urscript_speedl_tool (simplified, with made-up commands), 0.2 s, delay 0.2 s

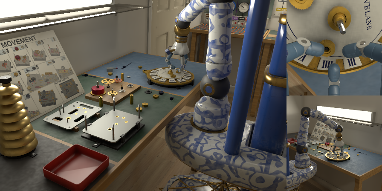R 187 440 1296, -1 100 7, -21 -8 97, 29, tips 0 -24 135, 19 10 132, -19 10 132. Base. Camera 1269, 1 41 91, 100 -2 0

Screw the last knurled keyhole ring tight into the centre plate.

speedl(in_tool([0.001, -0.002, 0.027, 0.09, 0.01, -0.16]), a=5)
rq_move(204)
set_thumb([0.000, 0.005, -0.010])
set_index([0.000, 0.000, 0.000])
set_middle([-0.001, 0.007, 0.001])
set_base([0.000, 0.000, 0.00])
